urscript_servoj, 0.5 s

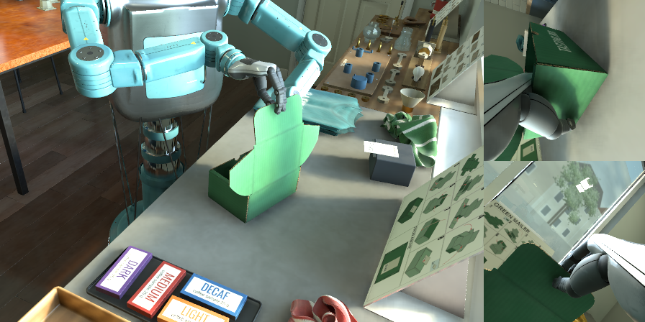R joints 83 16 -82 105 2 -78 79, 594 33 275, 66 13 -74, 73 15 67, 0, tips 16 38 124, 21 52 125, 4 52 126. L joints 65 41 -84 99 35 -37 -7, 556 121 22, 52 15 -84, -31 95 -2, 5, tips 13 -36 124, 21 -55 123, 3 -56 125. Torso joints 315. Base. Camera 1247 -520 688, -68 49 -55, 54 84 8
servoj([1.4561, 0.2837, -1.4295, 1.8363, 0.0285, -1.3565, 1.3849]) # right
rq_move(255) # right
set_thumb([0.016, 0.038, 0.124]) # right
set_index([0.021, 0.052, 0.125]) # right
set_middle([0.004, 0.052, 0.126]) # right
servoj([1.1325, 0.7074, -1.4611, 1.7230, 0.6070, -0.6387, -0.1214]) # left
rq_move(243) # left
set_thumb([0.013, -0.036, 0.124]) # left
set_index([0.021, -0.055, 0.123]) # left
set_middle([0.003, -0.056, 0.125]) # left
set_torso([0.315])
set_base([0.000, 0.000, 0.0000])

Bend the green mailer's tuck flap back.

servoj([1.2907, 0.3225, -1.5885, 1.9083, -0.5245, -1.3938, 1.5935]) # right
set_thumb([0.018, 0.055, 0.117]) # right
set_index([0.020, 0.043, 0.121]) # right
set_middle([0.004, 0.046, 0.122]) # right
servoj([1.1202, 0.7047, -1.4598, 1.7125, 0.5856, -0.6284, -0.1181]) # left
rq_move(254) # left
set_thumb([0.014, -0.050, 0.119]) # left
set_index([0.020, -0.051, 0.121]) # left
set_middle([0.004, -0.048, 0.121]) # left
set_torso([0.316])
set_base([0.000, 0.000, 0.0003])
